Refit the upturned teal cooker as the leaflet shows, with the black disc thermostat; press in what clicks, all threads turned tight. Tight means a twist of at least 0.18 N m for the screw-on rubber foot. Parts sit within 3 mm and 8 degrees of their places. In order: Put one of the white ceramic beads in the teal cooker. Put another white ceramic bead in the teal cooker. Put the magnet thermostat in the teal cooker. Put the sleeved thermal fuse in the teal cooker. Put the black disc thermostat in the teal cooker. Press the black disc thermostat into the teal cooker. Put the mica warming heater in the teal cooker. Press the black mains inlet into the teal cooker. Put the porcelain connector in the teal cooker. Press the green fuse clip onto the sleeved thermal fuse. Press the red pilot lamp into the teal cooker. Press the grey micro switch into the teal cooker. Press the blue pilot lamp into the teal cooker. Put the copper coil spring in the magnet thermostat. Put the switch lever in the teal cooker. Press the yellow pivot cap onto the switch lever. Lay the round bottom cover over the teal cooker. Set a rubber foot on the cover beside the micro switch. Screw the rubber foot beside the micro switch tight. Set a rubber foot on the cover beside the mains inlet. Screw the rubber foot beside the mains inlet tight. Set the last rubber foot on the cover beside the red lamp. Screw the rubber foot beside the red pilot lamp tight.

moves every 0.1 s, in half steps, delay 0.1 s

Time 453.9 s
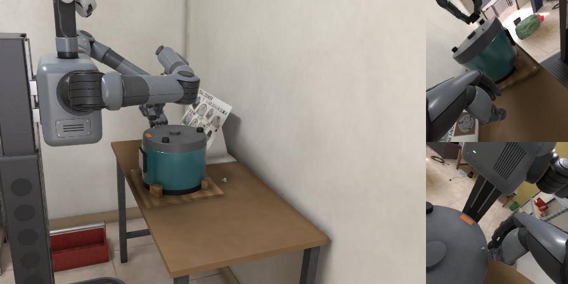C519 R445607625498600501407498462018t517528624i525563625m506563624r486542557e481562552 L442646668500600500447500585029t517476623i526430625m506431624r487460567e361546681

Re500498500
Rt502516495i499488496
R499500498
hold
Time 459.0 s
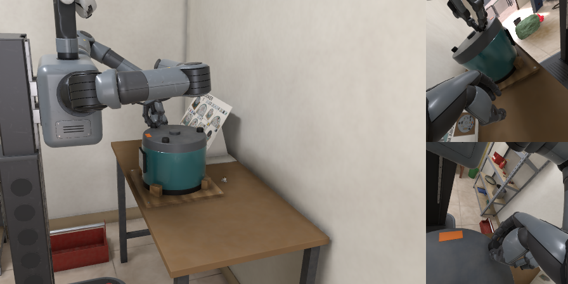C519 R446613622499600500416500554018t515528624i525562625m506563624r486542557e490549528 L442646667500600500447500585029t517476623i526430625m506431624r487460567e361546681

R501508497501580502500
R502508496500568500500
R502508496498564501500
R498510494498564501500t505520494i499486495m500493498e501498487
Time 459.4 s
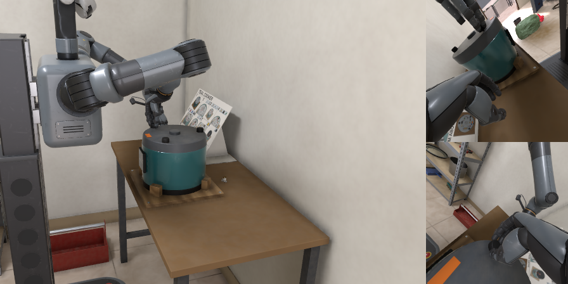C519 R445614622499600500451500587018t515529624i525563625m506563624r486542557e488537523 L442646667500600500447500585029t517476623i526430625m506431624r487460567e361546681

R497512492498566501500e524566482
R497512492500570500500e527590490
R497514492500580500500e515574512
R496514491498594501500e502542537
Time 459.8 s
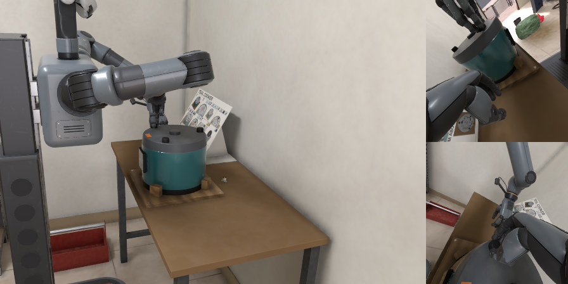C519 R445614622498600500509500600018t516530623i525564625m506564625r486542557e491547522 L442646668500600500447500585029t517476623i526430625m506431624r487460567e361546681

R495512489498602501500e489524564
R495510489497606499500t505517495m500491497e483512580
R495508489497606499500e470500593
R496508491497604499500e459496595
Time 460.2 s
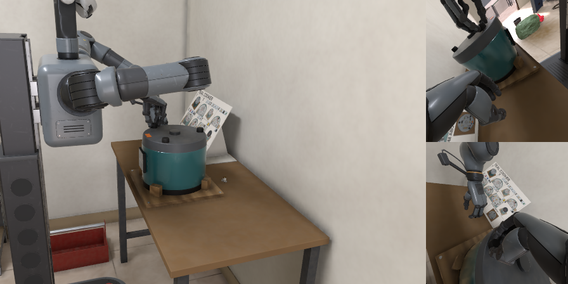C519 R446614622497600501577501564017t519531623i525565625m506564625r486542557e487549538 L442646668500600500447500585029t517476623i526430625m506431624r487460567e361546681

R496508491497604499500e450486592
R496510491497602499500t500516495e437448584
R496508491497572499500e447446558
R496508491497532499500e474478526
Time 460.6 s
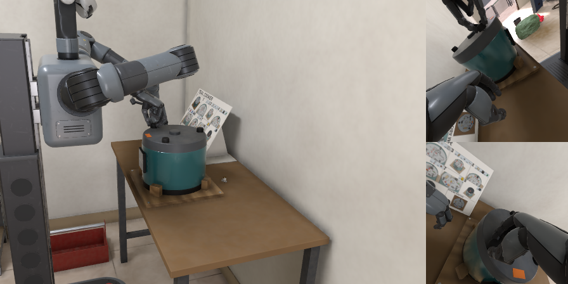C519 R445614622498600502600502500017t520530624i525565625m506563625r486542557e477541554 L442646668500600500447500585029t517476623i526430625m506431624r487460567e361546681

Re493496507
hold
Rt499515495i499485495m500494498
Rt499507498i499493498m500498499
Rt500499500i500501500m500501500
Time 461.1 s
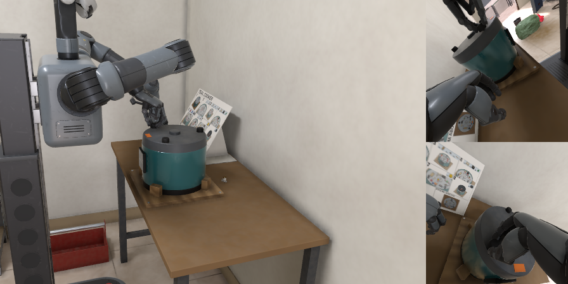C519 R445614622498600501600502497018t519530624i525565625m506563625r486542557e476540555 L442646668500600500447500585029t517476623i526430625m506431624r487460567e361546681

R496508491498500501500i500501500
Rt500498500i500501500m500502500
Rt500498500i500500499m500502500
Rt500496500i500501500m500504500
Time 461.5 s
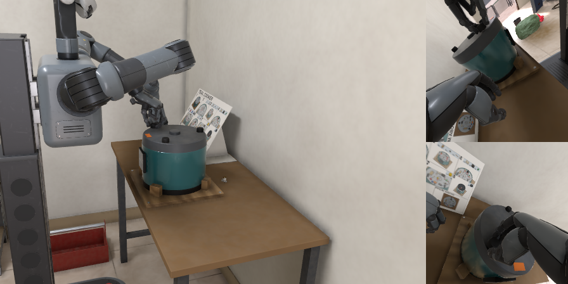C519 R445615621498600501600502497024t520527624i526570625m506565625r486542557e476540554 L442646667500600500447500585029t517476623i526430625m506431624r487460567e361546681

Rt499497500i500501499m500504500r500499504
Rt498498500i500500499r500498506
Ri500499499r500498507
Ri500498499r500499505
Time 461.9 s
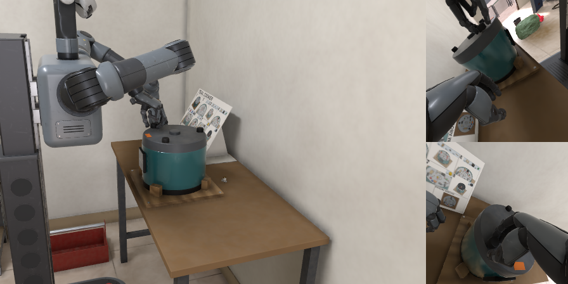C519 R445615621498600501600502497029t518525624i526571625m506569625r487540562e476540555 L442646667500600500447500585029t517476623i526430625m506431624r487460567e361546681

Rt499500500i500497500r500500504
hold
R502500499500470500500i500497500
R502500499500428500500
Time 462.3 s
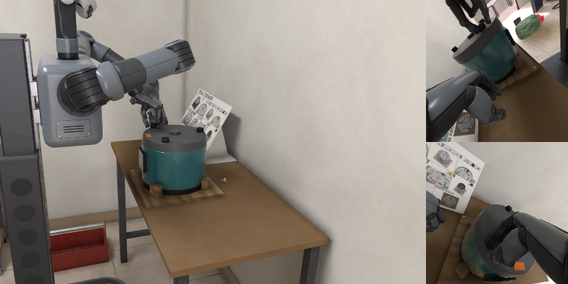C519 R445615621498600500600502506029t517525624i526570625m506569625r487540566e477540553 L442646668500600500447500585029t517476623i526430625m506431624r487460567e361546681

R500500500500406500500i500497499
R501500497501400502500e539486420
R499498498499400503500
R497498499499400503500i500496500
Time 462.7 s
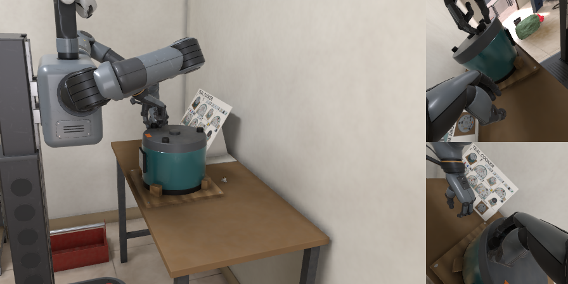C519 R446615621498600500570502572029t517525624i526571625m506569625r487540566e485537537 L442646667500600500447500585029t517476623i526430625m506431624r487460567e361546681

R497500499501400502500e524502420
R499500498501400502500
R499500498501408502500
R499500498501420502500i500495499e488458482
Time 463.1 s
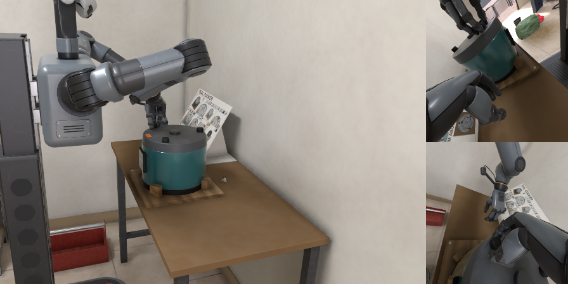C519 R445615621498600499504501600029t517525624i526570625m506570625r487540566e488536523 L442646667500600500447500585029t517476623i526430625m506431624r487460567e361546681

R499500498499428503500m500499500
R500498500499438503500
R501498502501446502500e492488510
R501498502502450499500m500498499e522550498
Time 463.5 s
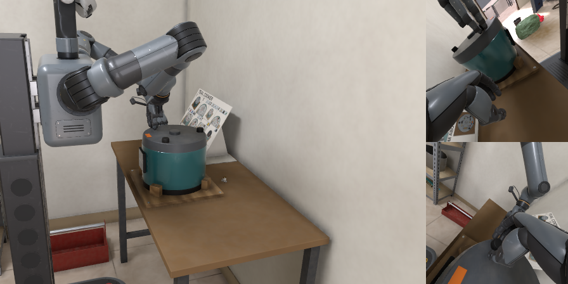C519 R445615622498600499456500590027t517525624i525567625m506570625r487540566e484527524 L442646668500600500447500585029t517476623i526430625m506431624r487460567e361546681

R500500500500448500500i500499499e539598494
R500500500498430501500i500502500m500499500e538634507
R500500500500414500500i500503500m500500501
R501500502500404500500i500503501
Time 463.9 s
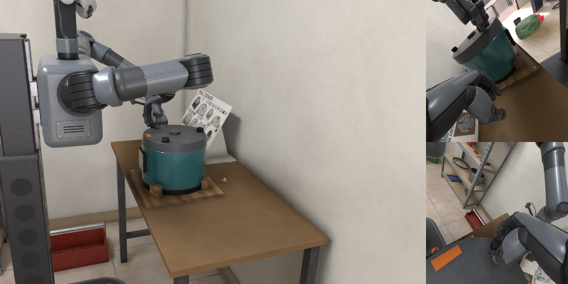C519 R446615621498600500418499557027t517525624i525567624m506569625r487540566e491551526 L442646667500600500447500585029t517476623i526430625m506431624r487460567e361546681

R498498501500400500500
R498500501500398500500m500500499
R499500503499402498500e465518589
R499500503499434498500
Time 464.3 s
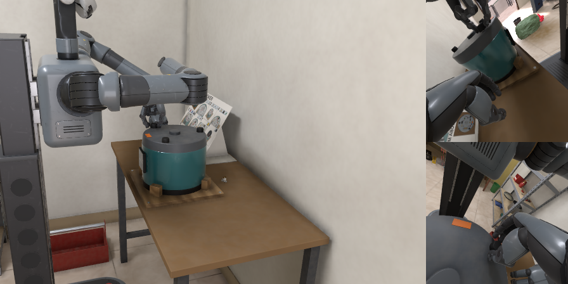C519 R446615621498600500401498485029t517524624i526569625m506569624r487540566e486561543 L442646667500600500447500585029t517476623i526430625m506431624r487460567e361546681

R498500501499474498500
hold
R500500500501500497500i500498500m500499501
Ri499494500m500496501
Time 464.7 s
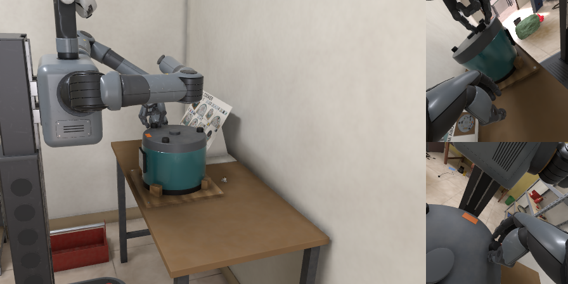C519 R446614622498600500403498474029t517523624i526569625m506569624r487540566e484561546 L442646667500600500447500585029t517476623i526430625m506431624r487460567e361546681

Rm500495500
Ri499494500m500494500
Rt500505499i500499499m500499499
Rt500512497i500497498m500497498r500500498
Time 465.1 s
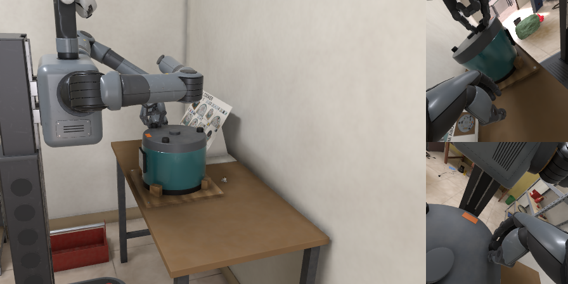C519 R446615622498600500403498474023t517524624i525562625m506563625r487540566e484561546 L442646667500600500447500585029t517476623i526430625m506431624r487460567e361546681

Rt501518496i500495498m500495497r500500497
Rt501519495i499493498m500493497r500500497
Rt501519495m500493497r500500497
Rr500500497
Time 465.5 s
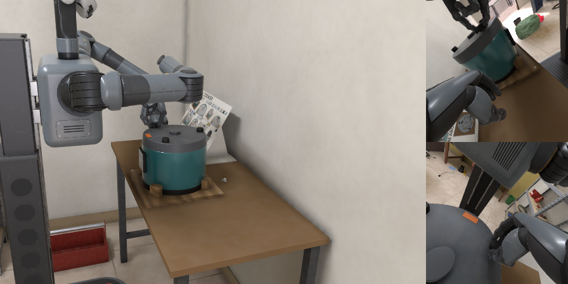C519 R446615622498600500403499474020t517526623i525562624m506563624r487540563e484561546 L442646668500600500447500585029t517476623i526430625m506431624r487460567e361546681

R497500499500502500500r500500497
R497500499500534500500r500500497e516494473
R497500499500574500500
R499500498500596500500i499493498r500501498e533478422
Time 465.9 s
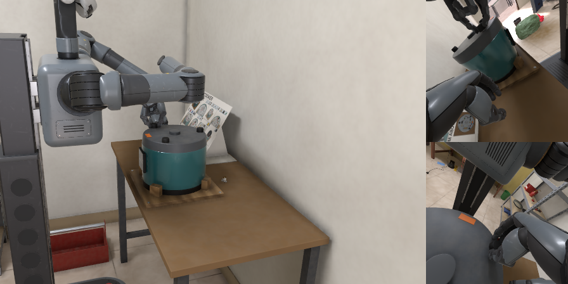C519 R446615622499600500400499492019t517527623i525562624m506563624r487540559e486560544 L442646668500600500447500585029t517476623i526430625m506431624r487460567e361546681

R499500498500600500500
R499500498500596500500e517450427
R501502497502592499500t503517495m500492497r500501499e504424443
R501502497502580499500e487398465
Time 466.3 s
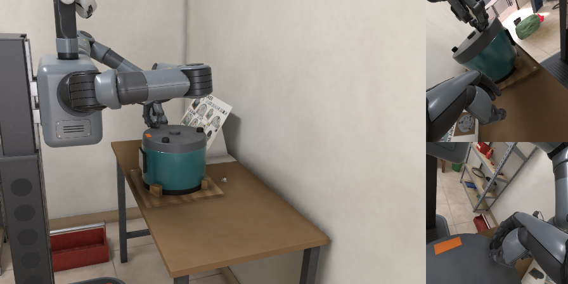C519 R445615622499600499426500568019t516528623i525562624m506564624r487542558e491548525 L442646668500600500447500585029t517476623i526430625m506431624r487460567e361546681

R501500497503564501500e469382489
R503500498500554500500e460392504
R504500495500552500500
R501502494499556498500
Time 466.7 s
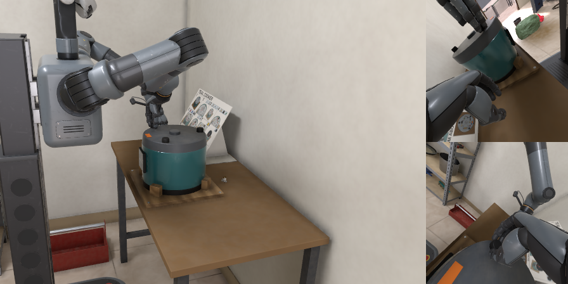C519 R445615622498600499462500593019t516528623i525563624m506565624r487542557e484527524 L442646668500600500447500585029t517476623i526430625m506431624r487460567e361546681

R501502494499564498500t504515496i499491497m500490496r500501499
R504500495502568499500
R504500495502578499500
R502500496499594498500
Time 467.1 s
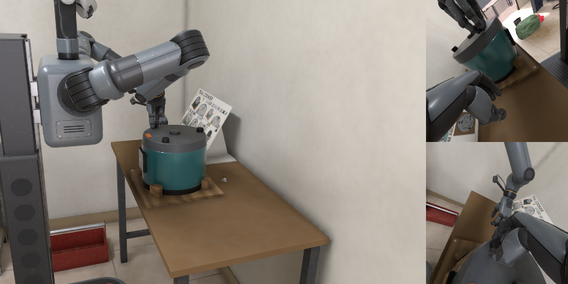C519 R445615622497600500514501599019t518530623i525565625m506566624r486543556e487534524 L442646668500600500447500585029t517476623i526430625m506431624r487460567e361546681

R502500496499600498500i499488496m500489496e486506564
R501500494501600497500
R503500493500600496500e466496584
R503500493498602497500
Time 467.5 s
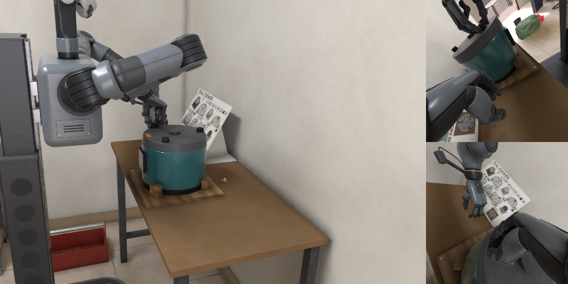C519 R445615623496600501578502562019t519529623i525565624m506565624r486543556e483534540 L442646668500600500447500585029t517476623i526430625m506431624r487460567e361546681

R500498493498602497500t499513496e458508582
R500498493498600497500
R499500491498570497500
R499498491496530498500
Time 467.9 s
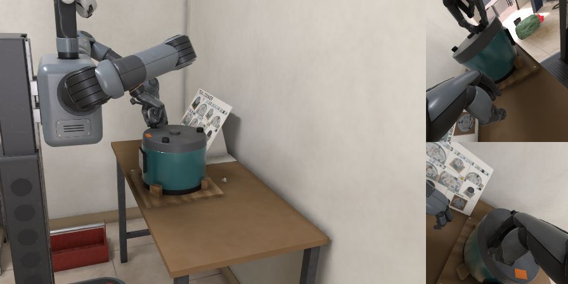C519 R445615623497600502600503500019t519529623i525564624m506564624r486543556e475537554 L442646668500600500447500585029t517476623i526430625m506431624r487460567e361546681

hold
R498500489499500498500
hold
Rt498513496i499490497m500493497
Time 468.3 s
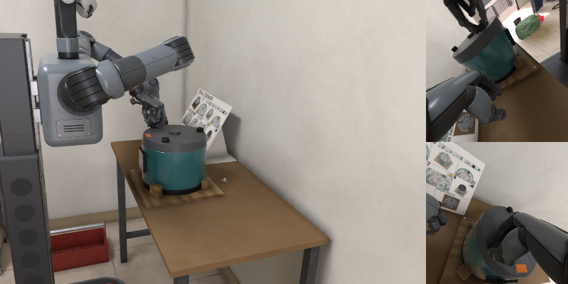C519 R445615623498600502600503497019t519529623i525564624m506564624r486543556e475538555 L442646668500600500447500585029t517476623i526430625m506431624r487460567e361546681

R499498491t499506499i500495499m500497499
Rt500499500i500501500m500501500
Rt500499500
Rt500498500i500501500m500501500
Rt500498500i500501500m500502500
hold
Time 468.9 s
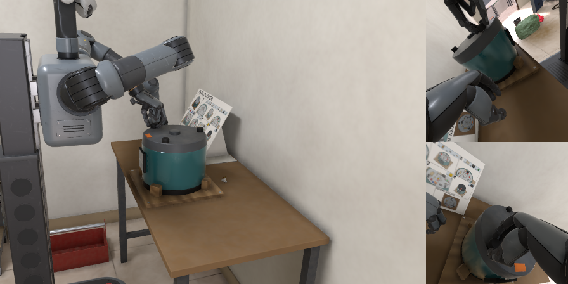C519 R445615622498600501600503497024t520526623i525568625m506565624r486543556e475538555 L442646667500600500447500585029t517476623i526430625m506431624r487460567e361546681

Ri500499499
Rt499500500
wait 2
R500500500500470500500i500498500e508490483
R500500500498428501500t501500500
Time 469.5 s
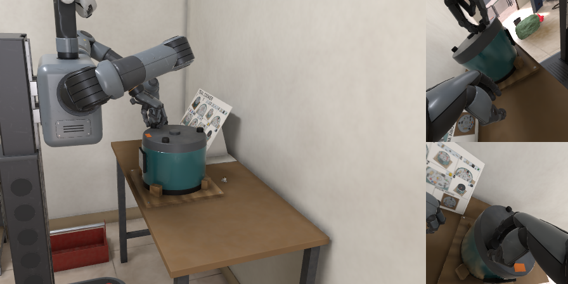C519 R445615622498600501600502497026t519525623i525568624m506567624r486543556e475538555 L442646667500600500447500585029t517476623i526430625m506431624r487460567e361546681

R501500497498406501500
R501500497501400502500e542486418
R499500498501400502500
R499498498501400502500i500498499
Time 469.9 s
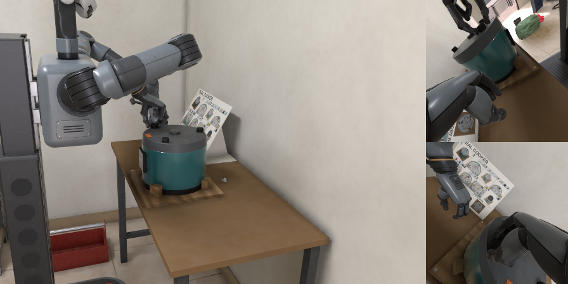C519 R446615622498600500582502557026t520525623i525568625m506567624r486543556e482534542 L442646667500600500447500585029t517476623i526430625m506431624r487460567e361546681

R499500498499400503500e525504422
R500500500499400503500i500497499
R500500500501410502500e503482457
R499500498501420502500i500496500e485456484
